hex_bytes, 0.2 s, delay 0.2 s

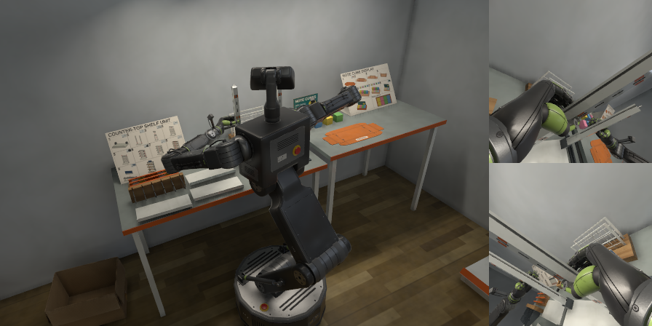R 149 817 1791, -91 3 -41, -41 -1 91, 24, tips 15 26 124, 20 65 125, 4 65 125, -13 65 121, -28 61 109. L -103 774 1687, 92 1 39, 39 -2 -92, 24, tips 14 -25 124, 20 -64 125, 3 -65 126, -12 -65 122, -27 -62 109. Base. Camera 1798, -4 53 85, 100 7 0

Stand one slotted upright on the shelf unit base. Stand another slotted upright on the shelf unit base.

800800800800800800E688008008008008008008008008008008008008008008007C18017FF800800800E68800800800800800800800800800800800800800800800800800800
